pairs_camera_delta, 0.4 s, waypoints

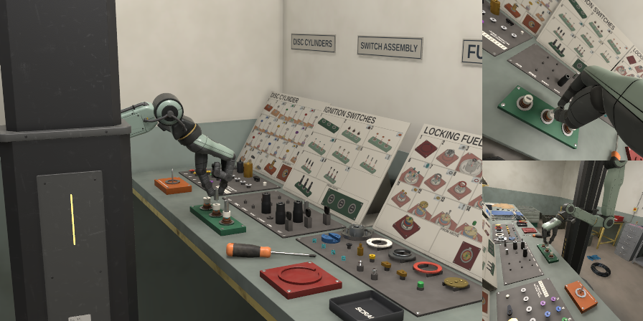R -66 77 1658, 4 97 23, 92 -13 38, 0, tips 19 42 148, 22 69 150, 8 54 76, -13 51 67. Base. Camera 1347, -1 -98 -22

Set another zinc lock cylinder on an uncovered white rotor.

position x=+0 y=+11 z=+2 rotation rx=+0.1 ry=+0.0 rz=-0.2 grip=+1 thumb thumb_x=+1 thumb_y=+9 thumb_z=-3 index index_x=+1 index_y=-9 index_z=-3 middle middle_x=+0 middle_y=-1 middle_z=+0 ring ring_x=+0 ring_y=-1 ring_z=+1 | base forward=+0 left=+0 turn_left=+0.0
